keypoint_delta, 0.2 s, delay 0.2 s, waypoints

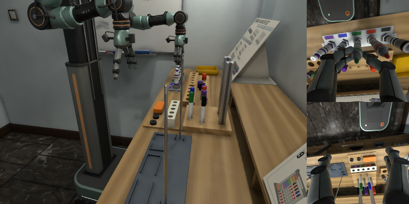R -113 203 761, 0 100 0, 31 0 95, 126, tips 0 -75 146, 12 74 147, -12 74 147. L 147 269 1180, 0 100 0, 41 0 91, 19, tips 0 18 145, 12 -18 147, -12 -17 147. Base. Camera 1201, -1 41 91, 100 2 0

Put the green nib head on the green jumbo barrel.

R501500500 L501501499507500469491500529t500491497i500507498m500508498 B500500500
